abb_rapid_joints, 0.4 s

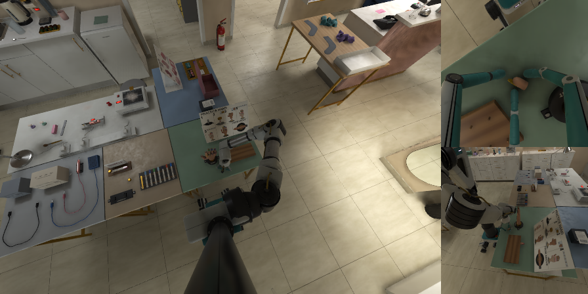R joints 77 42 -125 106 -117 53 -132, 341 -170 14, 0 0 -100, 88 48 0, 37, tips 0 -25 199, 22 13 200, -22 13 199. Torso joints 513. Base. Camera 31 -28 1234, 37 -13 -92, -34 -94 0
MoveAbsJ [76.5,41.9,-124.8,106.1,-117.0,52.9,-131.8], vmax, fine, tool0;
g_MoveTo 37.2;
Set_thumb [0.0,-25.0,199.3];
Set_index [21.6,12.7,199.5];
Set_middle [-21.5,12.6,199.5];
Set_torso [512.9];
Set_base [0.0,0.0,0.0];

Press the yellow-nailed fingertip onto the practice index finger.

g_MoveTo 21.6;
Set_thumb [0.0,-24.6,199.1];
Set_index [11.3,6.6,199.6];
Set_middle [-11.3,6.6,199.5];
Set_base [0.0,-0.2,0.0];
